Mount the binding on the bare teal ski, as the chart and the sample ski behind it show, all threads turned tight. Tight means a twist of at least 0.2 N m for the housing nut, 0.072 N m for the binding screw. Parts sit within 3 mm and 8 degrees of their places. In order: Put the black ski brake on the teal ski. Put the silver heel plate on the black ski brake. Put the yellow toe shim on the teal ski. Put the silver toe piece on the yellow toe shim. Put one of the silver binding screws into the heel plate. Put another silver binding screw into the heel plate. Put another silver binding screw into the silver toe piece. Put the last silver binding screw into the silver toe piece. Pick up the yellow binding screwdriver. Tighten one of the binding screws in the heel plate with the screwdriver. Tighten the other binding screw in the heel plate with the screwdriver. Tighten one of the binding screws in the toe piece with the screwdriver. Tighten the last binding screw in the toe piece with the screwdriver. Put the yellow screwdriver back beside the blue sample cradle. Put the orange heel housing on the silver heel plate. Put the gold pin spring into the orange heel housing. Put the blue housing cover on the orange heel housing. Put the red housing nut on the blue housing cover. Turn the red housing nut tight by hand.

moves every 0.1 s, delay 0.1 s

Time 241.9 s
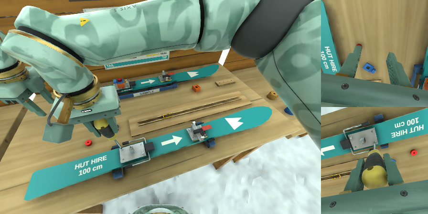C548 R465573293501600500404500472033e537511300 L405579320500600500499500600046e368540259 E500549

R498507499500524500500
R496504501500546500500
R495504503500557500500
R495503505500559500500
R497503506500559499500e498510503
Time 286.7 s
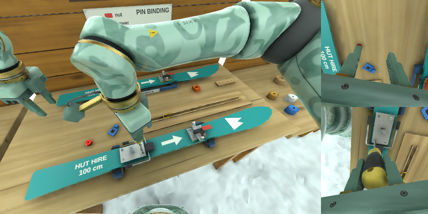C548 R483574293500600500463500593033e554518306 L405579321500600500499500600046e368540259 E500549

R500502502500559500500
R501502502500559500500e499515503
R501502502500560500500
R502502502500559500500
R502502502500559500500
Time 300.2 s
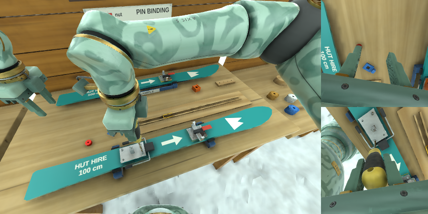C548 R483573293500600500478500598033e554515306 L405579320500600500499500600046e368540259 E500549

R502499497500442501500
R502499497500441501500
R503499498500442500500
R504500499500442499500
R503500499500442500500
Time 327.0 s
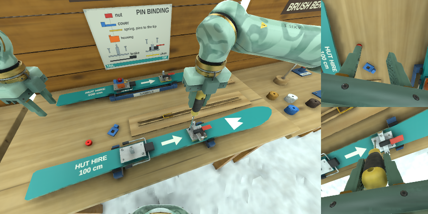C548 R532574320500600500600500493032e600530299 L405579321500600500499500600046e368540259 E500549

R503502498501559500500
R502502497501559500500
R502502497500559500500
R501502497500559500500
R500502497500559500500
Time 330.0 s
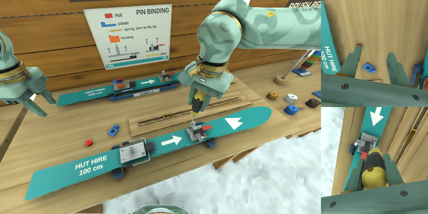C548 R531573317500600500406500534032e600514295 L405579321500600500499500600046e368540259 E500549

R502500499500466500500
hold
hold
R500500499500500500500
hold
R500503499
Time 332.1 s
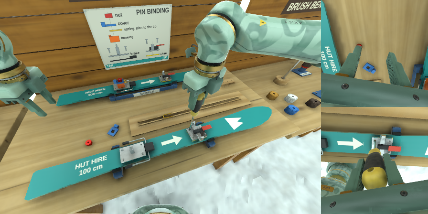C548 R531574320500600500593500537032e600525299 L405579321500600500499500600046e368540259 E500549

R503502500500559500500
R503502499501559500500e502517501
R503502498501559500500
R502502498500560500500
R502502497500560500500
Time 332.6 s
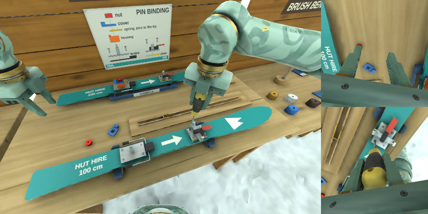C548 R532574319501600500574500433032e601532299 L405579321500600500499500600046e368540259 E500549

R501502497500559501500
R500502496500559501500
R499501497500555500500
R499498498500535501500
R500495499500509501500
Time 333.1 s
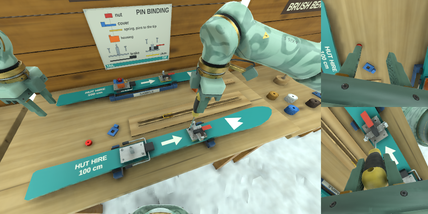C548 R533574318501600500476500403032e600538299 L405579321500600500499500600046e368540259 E500549

R500494501500477501500
R500497502500453501500
R499499502500444501500
R499499503500442501500
R499499503500442500500
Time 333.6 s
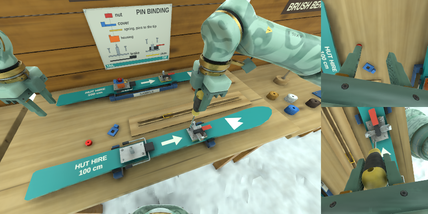C548 R532572319500600500553500415032e601532299 L405579321500600500499500600046e368540259 E500549

R499499502501442500500
R498499501500442501500e500491499
R497499500500442501500
R497499500500441501500
R497499499500441500500
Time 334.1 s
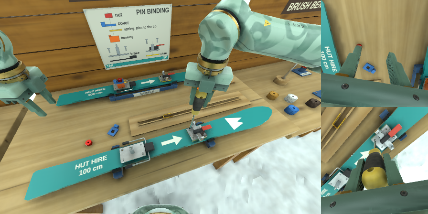C548 R531572320500600500599500510032e600525298 L405579321500600500499500600046e368540259 E500549

R497499498500442500500
R497499497500441501500
R498499497500442501500
R499499497500441501500
R499499496500441500500
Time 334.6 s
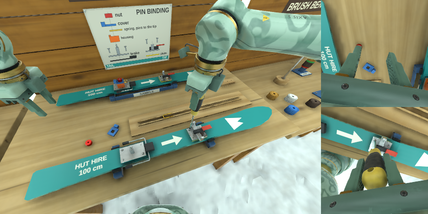C548 R530572319500600500534500594032e599520298 L405579321500600500499500600046e368540259 E500549

R500499496500442500500
R501500496500442500500
R502499497500442501500
R502499497499441501500
R502499497499441500500
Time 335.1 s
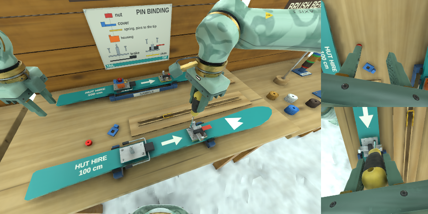C548 R530572317500600500439500579032e600515296 L405579321500600500499500600046e368540259 E500549

R503500498500442500500
R503501498500446500500
R502500499500466500500
R501499499500488500500
hold
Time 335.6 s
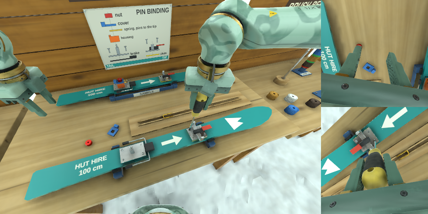C548 R531573316500600500400500505032e600513295 L405579321500600500499500600046e368540259 E500549

hold
R500503500
R500505500501504500500
R499504500501525500500
R498501501500547500500
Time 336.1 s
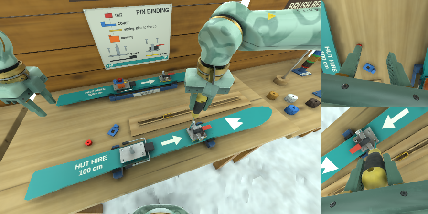C548 R531574317500600500402500520032e600514295 L405579321500600500499500600046e368540259 E500549

R497502502500557500500
R497502502500559500500
R498502502501560500500
R498502503501560500500
R499502504501560500500
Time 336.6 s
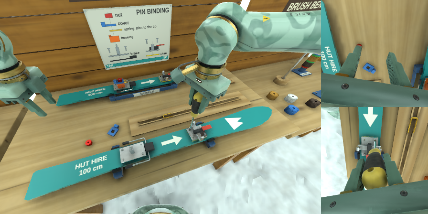C548 R530574318501600500464500593032e599517297 L405579321500600500499500600046e368540259 E500549

R500502504501559500500e501513503
R501502503501559500500e502516503
R502502503501559500500
R502502503501559500500
R503502502500559500500
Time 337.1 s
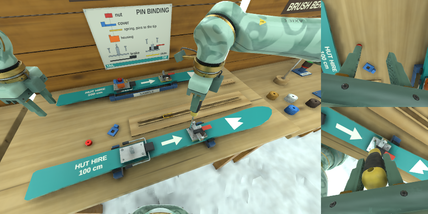C548 R530574319501600500576500565032e599524299 L405579321500600500499500600046e368540259 E500549

R503502501501559500500
R503502500501559500500
R503502500500559500500
R503502500500560500500
R503502498500560500500
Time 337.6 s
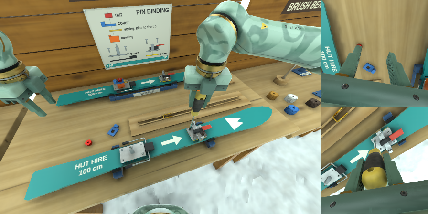C548 R532574320500600500596499471032e600529299 L405579321500600500499500600046e368540259 E500549

R502502497501559500500
R502502497500559500500
R501502497500560500500
R500502497500559500500
R500501497500555501500
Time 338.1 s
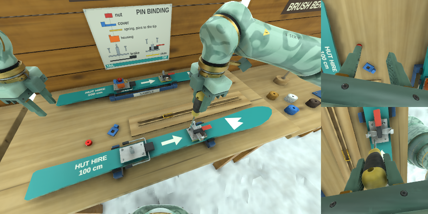C548 R533574319501600500515500401032e600536299 L405579321500600500499500600046e368540259 E500549

R500498498500535501500
R499494499500508501500
R499494501500477501500e500496500
R500497502500453501500
R500499502500444500500
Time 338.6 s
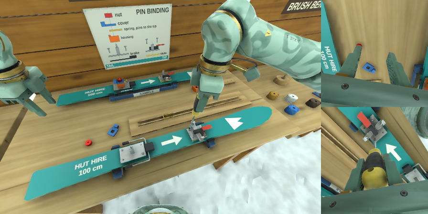C548 R533572318500600499511499401032e600536299 L405579321500600500499500600046e368540259 E500549

R500500503501443500500
R499499502500442501500
R498499501500442501500
R498499501500442501500
R497499501500442500500
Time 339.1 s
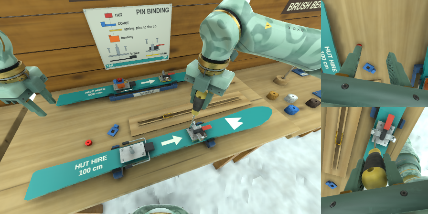C548 R532572320500600499594500466032e600528299 L405579321500600500499500600046e368540259 E500549

R497499500500442500500
R497499499500441501500
R497499498500441501500
R498499497500441501500
R498499497500442501500
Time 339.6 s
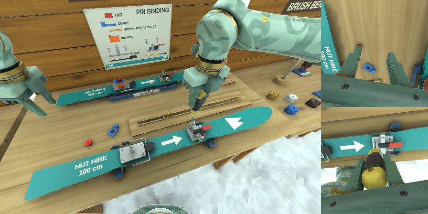C548 R530572319500600500579500562032e599522298 L405579321500600500499500600046e368540259 E500549

R499499497500442500500
R499500497500442500500
R500499496500442501500
R501499496500441501500
R502499497500441500500
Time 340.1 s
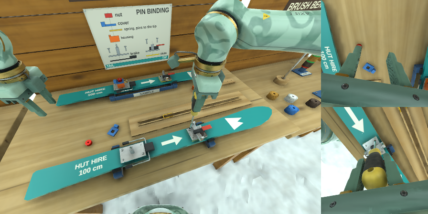C548 R530572318500600500469500595032e600517297 L405579321500600500499500600046e368540259 E500549

R502499497500441500500
R502499497500442500500
R503500498500442500500
R503501498500446500500
R502500499499466500500
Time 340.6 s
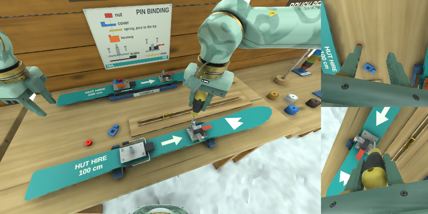C548 R531573317500600501401500516032e600513295 L405579321500600500499500600046e368540259 E500549

R501499499500488500500
hold
R500500500500500500500
hold
hold
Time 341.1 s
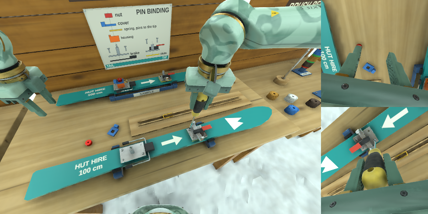C548 R531573317500600500400500505032e600513295 L405579321500600500499500600046e368540259 E500549

R500502499
R500504499500504500500
R499503499500525500500
R498501500501547500500
R497501501501557500500
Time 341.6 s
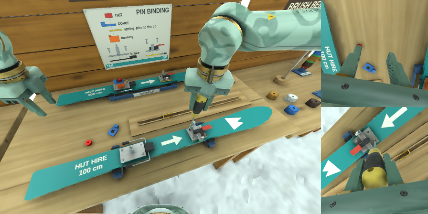C548 R531574317500600500405500531032e600514295 L405579321500600500499500600046e368540259 E500549

R497501502500559500500
R498501503500559500500
R499501503500558500500e499513504
R500501503501559500500
R500501503501559500500
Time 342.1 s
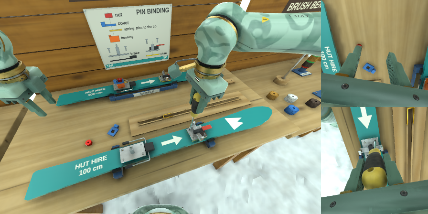C548 R530574318500600500485500599032e599520298 L405579321500600500499500600046e368540259 E500549

R501501503500558500500
R501501503500559500500
R502501502500559500500
R502501501501559500500
R503501501500559500500
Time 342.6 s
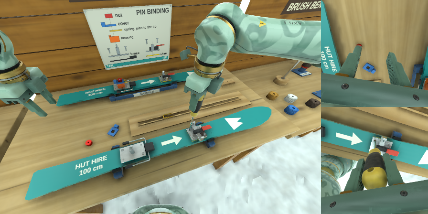C548 R531574320500600500583500556032e600525299 L405579321500600500499500600046e368541259 E500549

R503501501500558500500
R503501500500559500500
R503501499500559500500
R502501498500559500500
R502501497500559500500e501518501
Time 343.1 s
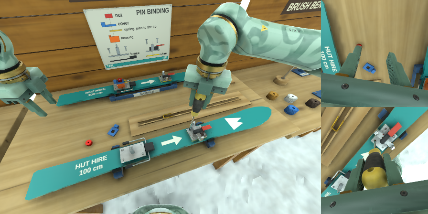C548 R532574320500600500580500440032e601531299 L405579321500600500499500600046e368541259 E500549

R501501497500558500500
R501501497500559500500
R500501496500559501500
R500501496501554501500
R499497498500533501500
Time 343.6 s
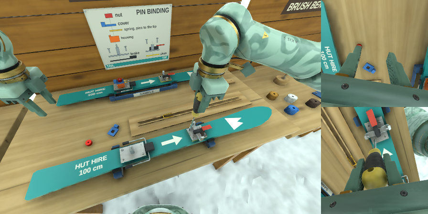C548 R533574318501600500493500400032e600539299 L405579321500600500499500600046e368540259 E500549

R499494500500508501500
R499495501500477501500
R500497502500453500500
R500499502500444500500
R500499502500442501500
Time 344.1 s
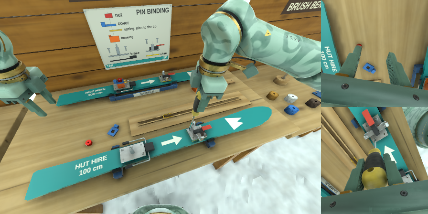C548 R533573319500600500522500402032e600534299 L405579321500600500499500600046e368540259 E500549

R499499502500442501500
R498499502500442500500
R498499501500442500500
R498499501500441501500
R497499500500442501500
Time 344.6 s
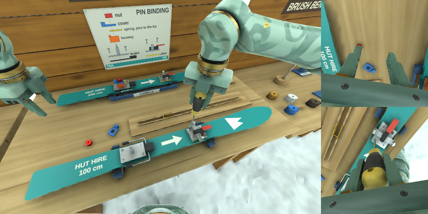C548 R532573320500600500597500477032e600526298 L405579321500600500499500600046e368540259 E500549

R497499499500441500500e498492500
R498499498500441500500
R498499498500442501500
R498499497500442501500
R499499496500442500500
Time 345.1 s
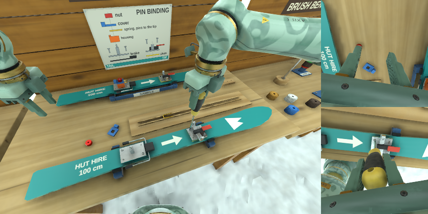C548 R530573319500600500554500584032e599521298 L405579321500600500499500600046e368540259 E500549

R499499496500442500500
R500499497500442501500
R501499497499441501500
R502499497500441500500
R502499497500442500500
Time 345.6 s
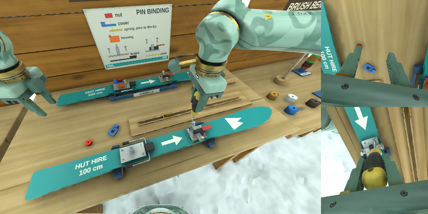C548 R530573318500600500448500585032e600516296 L405579321500600500499500600046e368540259 E500549

R502499497500442500500
R503500498500442500500
R503501498500445500500
R502501499500466500500
R501499499500488500500
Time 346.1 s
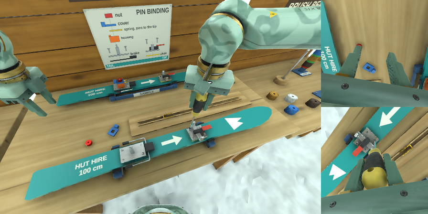C548 R531573317500600501400500509032e601513295 L405579321500600500499500600046e368540259 E500549

hold
hold
R500503500
R499506500500504500500
R498504500500525500500
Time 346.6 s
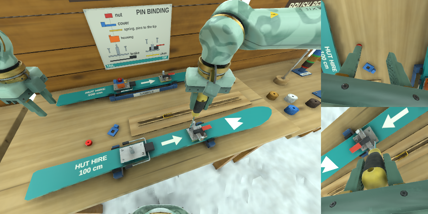C548 R532574317500600500400500506032e600514295 L405579321500600500499500600046e368540259 E500549

R497501501500547500500
R497501501500557500500
R497501502500559500500
R498501502501559500500
R498501503501559500500
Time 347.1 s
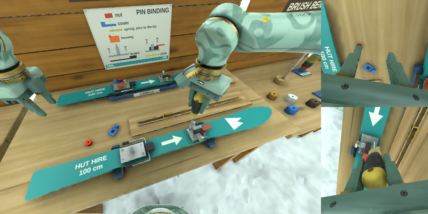C548 R530574317501600500444501583032e599517297 L405579321500600500499500600046e368540259 E500549

R499501503501559501500
R500501503501559501500
R501501503501559501500e503515502
R501501503501559500500
R501501503500559500500
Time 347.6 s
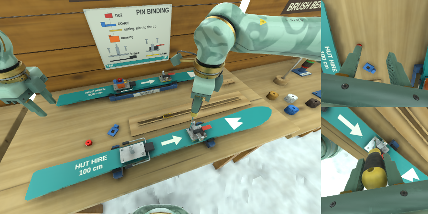C548 R530574319501600500559500581032e599523298 L405579321500600500499500600046e368540259 E500549

R502501502501560500500
R503501501501559500500
R503501501501559500500
R503501500501560500500
R503501499501559500500
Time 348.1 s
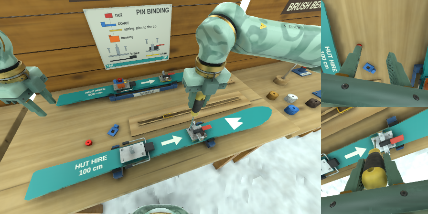C548 R532574320501600500598499481032e600528299 L405579321500600500499500600046e368540259 E500549

R502501499501558500500
R502501498500559500500
R502501498500560501500
R501501497501560501500e499520501
R500501497501559500500
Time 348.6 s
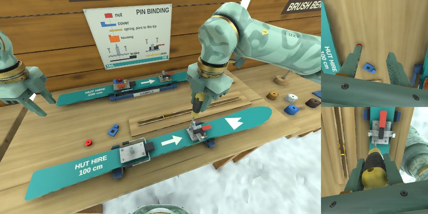C548 R533574319501600500536500407032e600536299 L405579321500600500499500600046e368540259 E500549

R499501497500555501500
R499497498500534501500
R499494499500508501500
R500495501500477501500
R501497502500453501500
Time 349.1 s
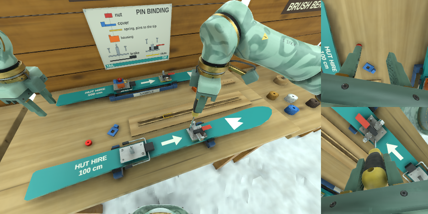C548 R532573318500600500481500402032e600538299 L405579321500600500499500600046e368540259 E500549

R500499502500443501500
R499499503500442500500
R499499502500442500500
R498499501500442501500
R498499501500442501500
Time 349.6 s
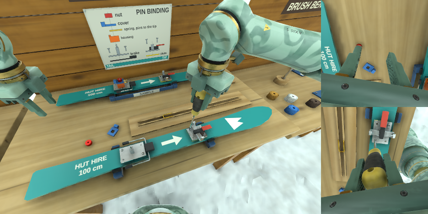C548 R532573319500600500577500437032e601530299 L405579321500600500499500600046e368540259 E500549

R498499501500441501500
R497499500500442501500
R497499499501442500500
R497499498501442500500
R498499498500441501500
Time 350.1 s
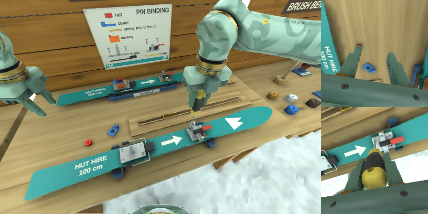C548 R530573319500600500586499552032e600523298 L405579321500600500499500600046e368540259 E500549

R498499498499441501500
R499499497500442500500
R499499496500441500500
R500499496500441500500
R501499497500442501500
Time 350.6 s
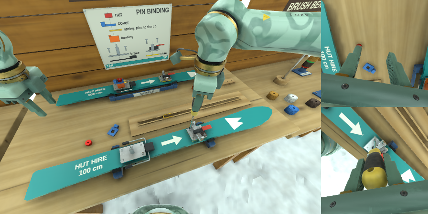C548 R530573318500600500490500600032e599517297 L405579321500600500499500600046e368540259 E500549

R502499497499442501500
R502499497500442500500
R502500497500441500500
R503500497500441500500
R503500499500445500500
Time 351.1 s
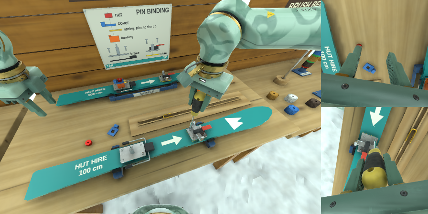C548 R531573317500600500406500535032e600514295 L405579321500600500499500600046e368540259 E500549

R502500499500466500500
hold
hold
R500499500500500500500
hold
hold
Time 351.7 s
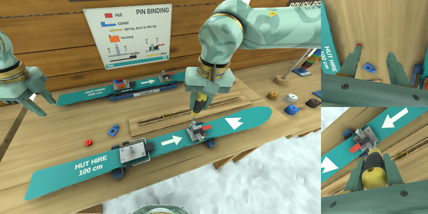C548 R531573317500600500400500505032e600513295 L405579321500600500499500600046e368540259 E500549

R501503499
R501506499500504500500
R499504499500524500500
R497501500500546500500
R497501501500557500500e499511505
